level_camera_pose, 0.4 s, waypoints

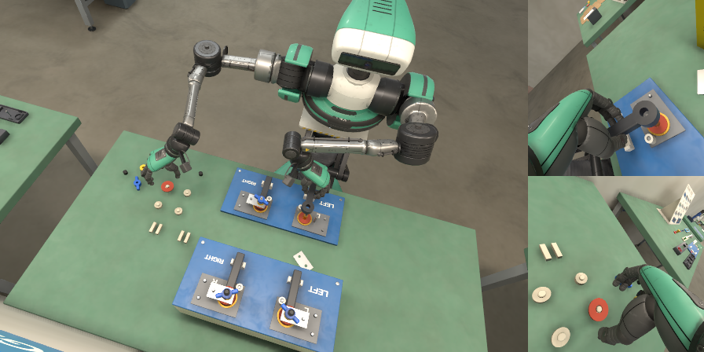R -270 924 544, 0 100 0, -97 1 -26, 72, tips 15 3 124, 24 90 125, 6 90 125, -10 40 66, -21 39 60. L 230 872 480, 0 100 1, -96 0 27, 17, tips 15 -30 124, 24 -61 125, 6 -62 125, -10 -43 56, -22 -41 51. Base. Camera 990, 7 85 52, 100 -8 0
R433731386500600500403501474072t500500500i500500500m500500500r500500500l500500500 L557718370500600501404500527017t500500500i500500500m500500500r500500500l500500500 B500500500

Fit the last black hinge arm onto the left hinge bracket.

R432736386500600499403500475072 L557718370500600501404499528002t503477492i498512496m499509497
